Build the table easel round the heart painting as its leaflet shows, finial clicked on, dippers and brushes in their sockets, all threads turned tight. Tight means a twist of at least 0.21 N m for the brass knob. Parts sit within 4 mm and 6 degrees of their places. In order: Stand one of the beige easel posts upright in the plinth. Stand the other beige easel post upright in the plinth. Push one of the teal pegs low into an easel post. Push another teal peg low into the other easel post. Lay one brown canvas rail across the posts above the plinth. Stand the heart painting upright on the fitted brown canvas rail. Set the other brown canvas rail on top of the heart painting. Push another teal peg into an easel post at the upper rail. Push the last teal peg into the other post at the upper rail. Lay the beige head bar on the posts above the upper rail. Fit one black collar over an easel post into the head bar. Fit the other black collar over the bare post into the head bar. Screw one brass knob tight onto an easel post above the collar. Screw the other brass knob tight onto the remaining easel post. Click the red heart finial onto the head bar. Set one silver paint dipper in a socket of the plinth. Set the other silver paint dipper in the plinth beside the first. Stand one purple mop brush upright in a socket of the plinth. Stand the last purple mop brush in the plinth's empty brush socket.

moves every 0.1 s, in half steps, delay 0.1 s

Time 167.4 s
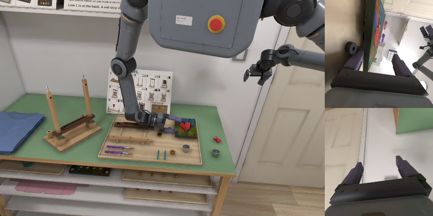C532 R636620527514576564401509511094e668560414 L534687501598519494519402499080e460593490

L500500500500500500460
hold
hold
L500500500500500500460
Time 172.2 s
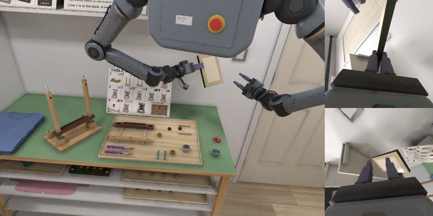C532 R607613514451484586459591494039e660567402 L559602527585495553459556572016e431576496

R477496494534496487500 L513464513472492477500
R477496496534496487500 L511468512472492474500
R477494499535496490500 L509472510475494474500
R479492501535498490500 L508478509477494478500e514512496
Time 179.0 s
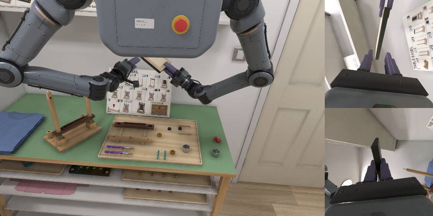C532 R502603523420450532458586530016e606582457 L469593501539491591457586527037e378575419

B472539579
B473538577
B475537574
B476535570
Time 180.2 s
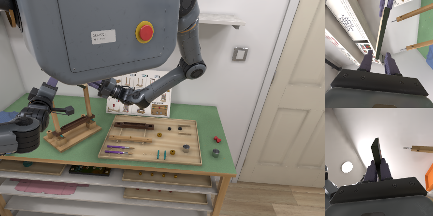C532 R417603472415450484449586503016e538582470 L401593435485491598449586500037e368575313

hold
hold
hold
hold
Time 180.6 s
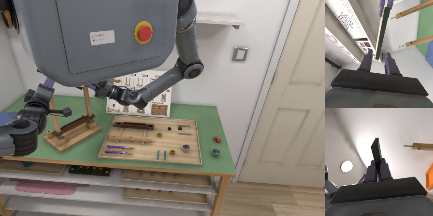C532 R416603470415450483449586502016e535582470 L400593433483490598449586500037e369575309

hold
hold
R499494502504502498500
R497486500511504493500
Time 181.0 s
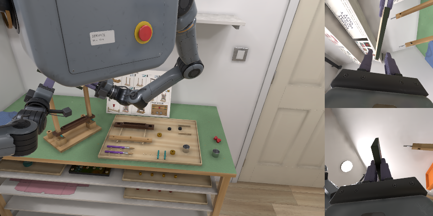C532 R416603470415450483449586503016e535582470 L400593433483491598449586500037e369575309

R494474501517506488500
R492466504523508485500
R492462504525508482500
R492462504528508482500
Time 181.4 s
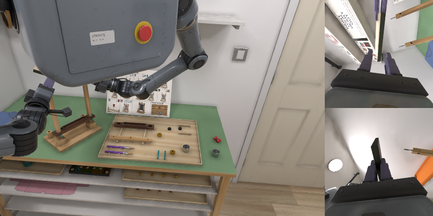C532 R414597471409462481459589518016e539575478 L400593433483490598449586500037e369575309

R488462505529508480500
R485462506529506480500
R482464509531504482500
R481468510531504482500
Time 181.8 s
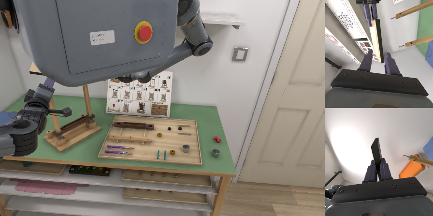C532 R411588472404482480475588541016e544562487 L400593433483490598449586500037e369575309

R477470512530504483500
R476472514530502483500
R474474515531500482500
R473476517531498482500
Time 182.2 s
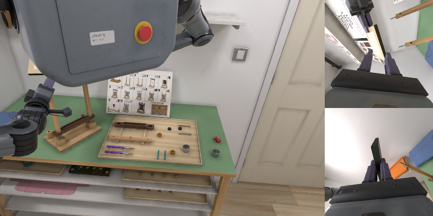C532 R406582475402501480488578562016e545553493 L400593433483490598449586500037e369575309

R470480517529496480500
R467482517529496480500
R467486517531496482500
R469490518530494483500
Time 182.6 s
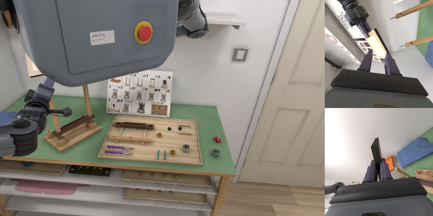C532 R399578478404521480498562578016e540547498 L400593433483490598449586500037e369575309

R468494520528492482500
R465496520529492480500
R466500519529490480500e443472525
R466504519528488482500e441470524
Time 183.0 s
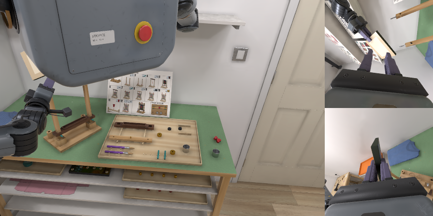C532 R392577483410540482500543590016e531542504 L400593433483490598449586500037e369575309

R468508520527488481500
R466510519527488481500
R469514518527486481500
R469518518527484481500
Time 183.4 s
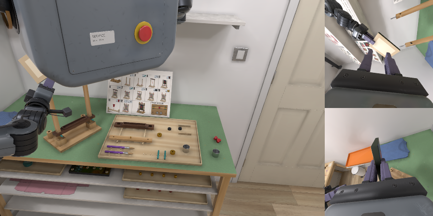C532 R384579487419557483496523597016e517536508 L400593433483490598449586500037e369575309

R472522518525484479500
R474526515522484479500
R476528514522482479500
R479532513522480479500
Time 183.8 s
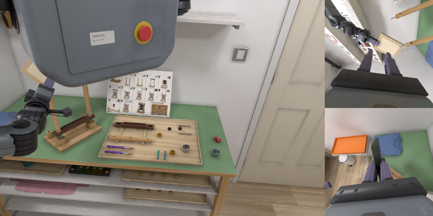C532 R378585491432572486485506599016e501530510 L400593433483490598449586500037e369575309

R481534513522480479500
R483538512521480478500
R485540508521478478500
R489542507519478480500
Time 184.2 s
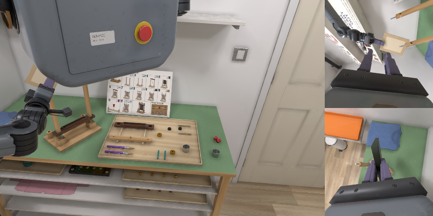C532 R374593494448584489469493595016e486525508 L400593433483490598449586500037e369575309

R494544508518478478500
R496546505516476477500
R499546502514476477500
R502548501514476477500
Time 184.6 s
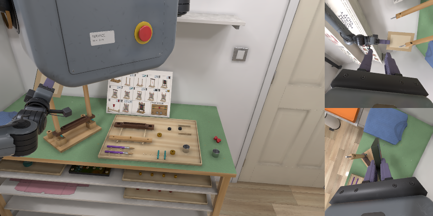C532 R373604495465593492451488586016e471522502 L400593433483490598449586500037e369575309

R504548501514474477500
R507550498512474476500
R511552496509476476500
R515550494508476478500
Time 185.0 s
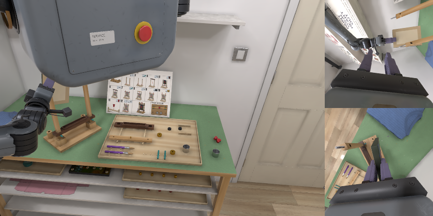C532 R374615495484599496433492574016e457522493 L400593433483490598449586500037e369575309

R524548486508478481500
R534548478506482484500
R537542474503488490500
R535532474502494494500
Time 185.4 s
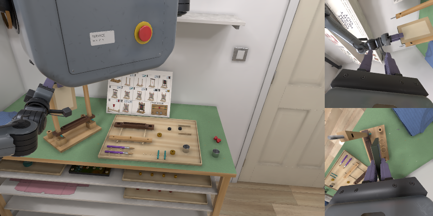C532 R380626491498600499422499562016e448526485 L400593433483491598449586500037e369575309

R536526475
R536524473500498497500
R532520477
R523514482
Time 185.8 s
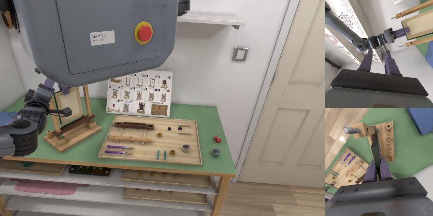C532 R388632485500600500420500560016e452529489 L400593433483491598449586500037e369575309

R513506490
hold
hold
R500500500
hold
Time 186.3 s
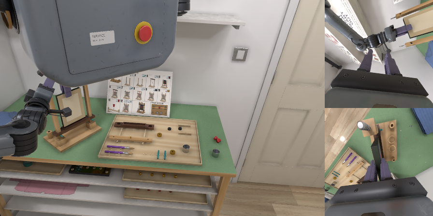C532 R390634483500600500420500560016e455530490 L400593433483491598449586500037e369575309

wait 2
R498502499504500498500
R497504497507500498500
R495508496505500497500
R495510496504502495500
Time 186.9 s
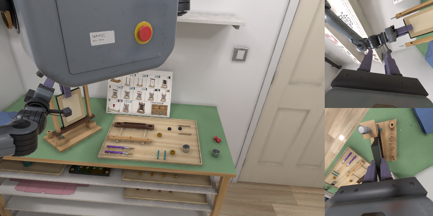C532 R390634483501600503420499560016e453530489 L400593433483491598449586500037e369575309

R497508495501502498500
R497506497500500503500
R502504504496500505500
R505504507493500505500
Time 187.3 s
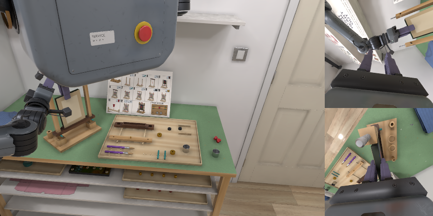C532 R389636482502600504420499561016e451531487 L400593433483491598449586500037e369575309

R506504508
R505504507
hold
R502502501500500500500
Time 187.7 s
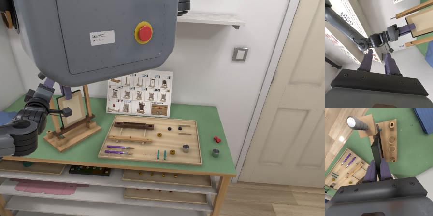C532 R390637483500600501420499561016e454532489 L400593433483491598449586500037e369575309

hold
hold
hold
hold
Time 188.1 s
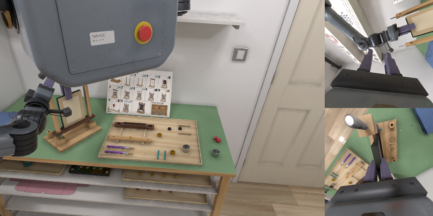C532 R390637484500600501420499561016e454532490 L400593433483490598449586500037e369575309

hold
hold
hold
R502502501500500500515
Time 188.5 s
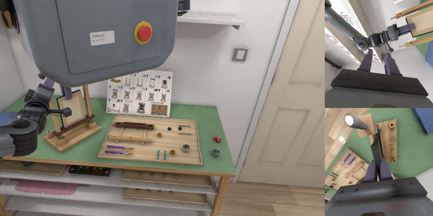C532 R390637484500600501420499561016e454532490 L400593433483490598449586500037e369575309

hold
hold
hold
hold
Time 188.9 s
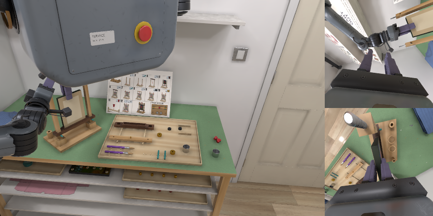C532 R391637484500600501420499561025e455532490 L400593433483490598449586500037e369575309

hold
hold
hold
hold
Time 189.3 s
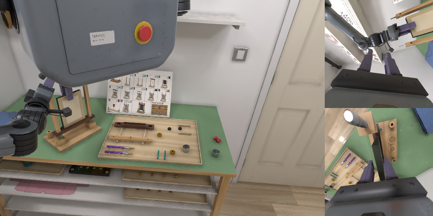C532 R391637484500600501420499561031e455532490 L400593433483490598449586500037e369575309

hold
hold
hold
R500484500
R501466498
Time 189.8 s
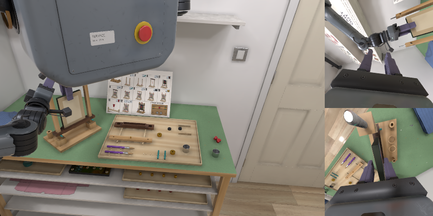C532 R391637484500600501420499561031e455532490 L400593433483491598449586500037e369575309

R512448492
R525440479
R544444469
R559460461498502499500
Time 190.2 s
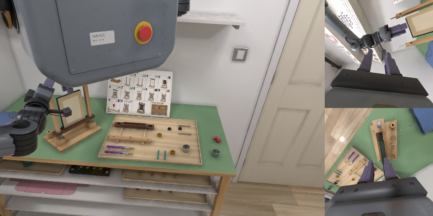C532 R395625481499600501420499561031e458526494 L400593433483490598449586500037e369575309

R572482469498512499500
R581502487500522500518
R587528508500528500500
R587548523498530499500
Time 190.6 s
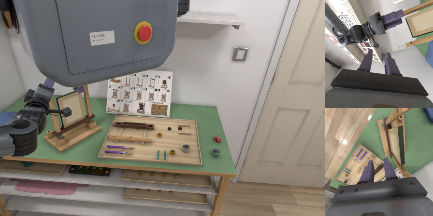C532 R411623476499600501428499569031e470524502 L400593433483491598449586500037e369575309

R584558533498528499500
R580560538500526500500
R577562538500526500500
R577564538500526500500
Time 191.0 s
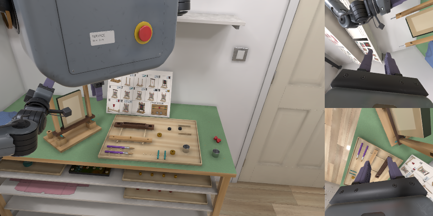C532 R430636483500600501445499583049e487530507 L400593433483491598449586500037e369575309

R576564540500524500500e566522505
R575566541500524500500
R571566543500526500500
R572568542500526500500
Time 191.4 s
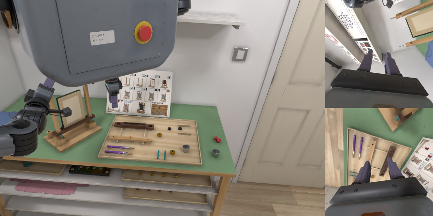C532 R447650492500600500462500593049e502536509 L400593433483491598449586500037e369575309

R570568540500524500500
R568570541499524502500
R566572542500526503500
R563574540502528501500
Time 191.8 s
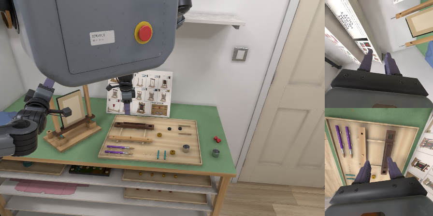C532 R462666501500600500481500598049e514543507 L400593433483491598449586500037e369575309

R557576535500528500500
R547572531500526500500
R532554521500520500500
R515534510500514500500
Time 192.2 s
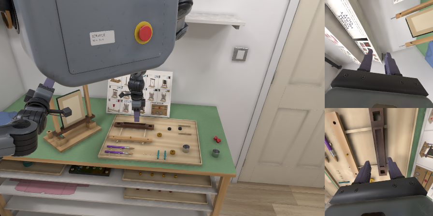C532 R474682509500600500501500600049e518551503 L400593433483491598449586500037e369575309

R505516504502508501500
R502506501
hold
hold
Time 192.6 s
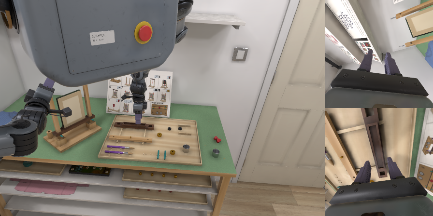C532 R475686510500600500506500600049e517554501 L400593433483490598449586500037e369575309

hold
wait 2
R500510500
R500520500
R500530500
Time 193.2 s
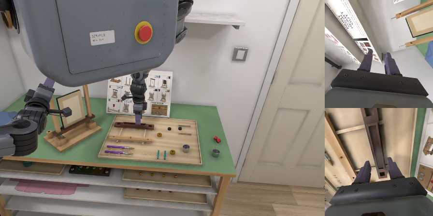C532 R476687510500600500506500600049e517555501 L400593433483490598449586500037e369575309

R500534503
R500532500
R500528500
R500524500
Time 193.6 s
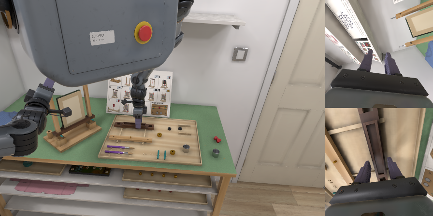C532 R475694510500600500506500600049e513560498 L400593433483491598449586500037e369575309

R500520500
hold
hold
R502500501498500499460
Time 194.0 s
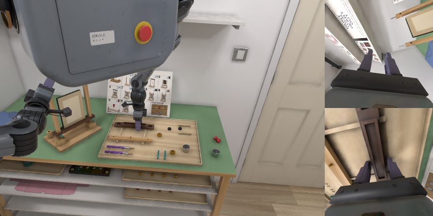C532 R475698510500600500506500600049e511563496 L400593433483491598449586500037e369575309

R500500500498500499460
R498500499500500500460
R500500500
R502500501500500500464
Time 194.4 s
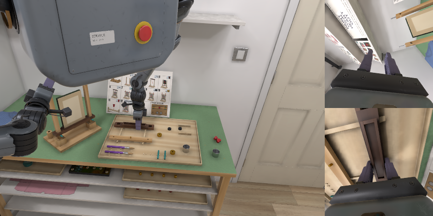C532 R475698510500600500506500600036e510563496 L400593433483490598449586500037e369575309

hold
hold
R500500500
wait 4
R500484500 L501502496499506502500
R498464499 L503506490497512500522
R496440499497500503500 L502512488496522502500
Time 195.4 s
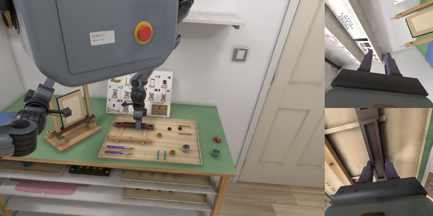C532 R476696510500600500506500600035e511562497 L400594433485491598449586500037e368574309

R494424492492500506500 L500520487493530502500
R483428480483502514500e545448521 L495528493493534502500
R470442467475504524500 L493534502493538502500
R462448458473504527500 L490534509493538502500
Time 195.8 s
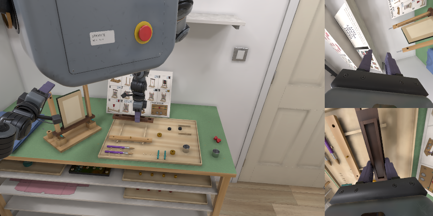C532 R474682508494600493507507600035e520551502 L400598430506495600449585507046e358564307

R458448450471504525500 L488536514493538502500
R452448445471504525500 L492536516490538502500
R449448442471504525500 L493534520490536502500
R449450439471504525500 L496532523492536504500
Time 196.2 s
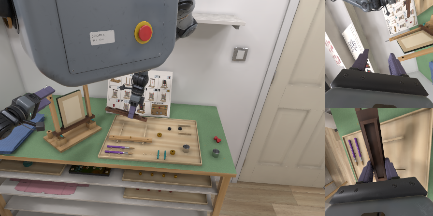C532 R464670497474593473506529596035e528547503 L398606433534501594451585517059e350558312

R447448438470504524500 L501530524492538504500
R446448437470504524500 L506524524493536502500
R446448437471504525500 L512520523493532502500
R447448438471502525500 L512514517493526502500
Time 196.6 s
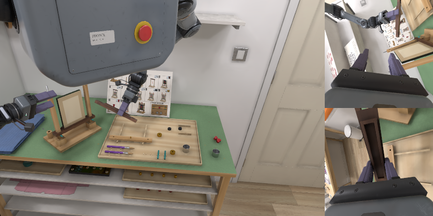C532 R452658483457578455502550586035e532547502 L398612438559507581455586525059e346559321

R445448438472502524500 L508506512496516502500
R446448437471502523500 L505502504497508500500
R447448435470502524500
R447450438470504524500e492524491
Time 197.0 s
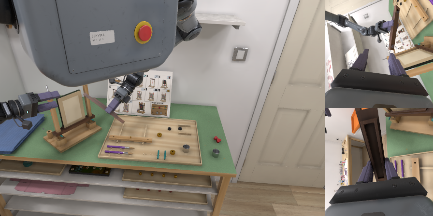C532 R440647469444558441492567573035e532550500 L400614441569510572458586529059e344560328

R447450438470502524500
R451450441470502524500
R452452442471502523500
R455454444471502523500 L500500500
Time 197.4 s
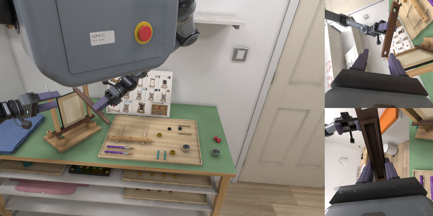C532 R428635455434531431479580556035e530557497 L400614441569510571458586528059e344560328

R455456447470502524500
R462462455471500523500
R470468464475500521500
R481478479482502516500
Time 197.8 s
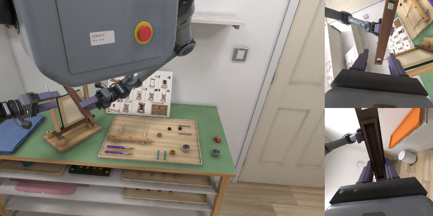C532 R419626444431503428465586537035e526566492 L400614441569510571458586528059e344560328

R492488488487500510500
R495494496
hold
hold
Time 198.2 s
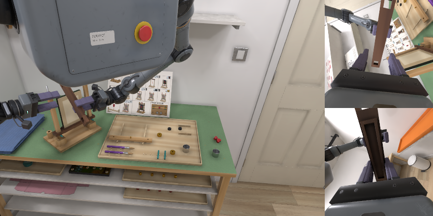C532 R416622440431490428458586528035e524571488 L400614441569510571458586528059e344560328

hold
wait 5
L500500503
hold
hold
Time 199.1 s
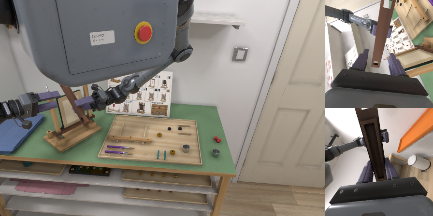C532 R416622440431490428458586528035e524571488 L400614441569510571458586528059e344560328

hold
L509502508
L518504515
L526506525e504514524
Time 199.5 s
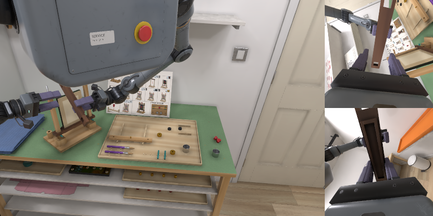C532 R416622440431490428458586528035e524571488 L402615443569510571458586529059e344560329

L531506528
L530504530
L525504526
L521502522
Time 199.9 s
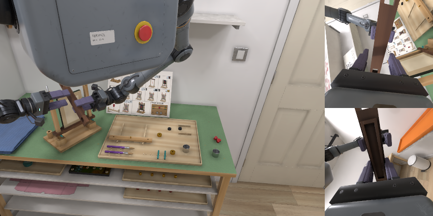C532 R416622440431490428458586528035e524571488 L408616449569510571459586529059e346564334

L516502518
L509502510
L503500503
hold
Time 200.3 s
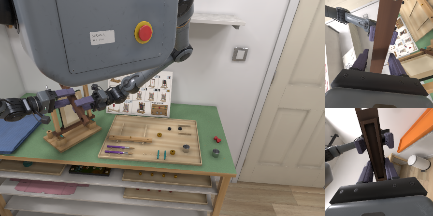C532 R416622440431490428458586528035e524571488 L411616452569510571458586529059e347567338

L500500500500500500460
L500500500500500500460
L500500500500500500460
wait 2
L500500500500500500460
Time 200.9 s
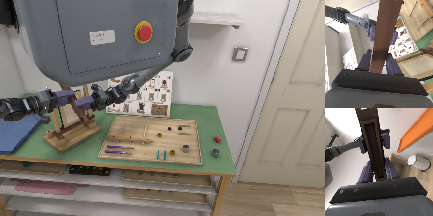C532 R416622440431490428458586529035e524571488 L411616452569510571458586528037e347567338

L500500500500500500490
L500500500500500500490
L500500500500500500490
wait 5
R500500500500500500521
hold
hold
hold
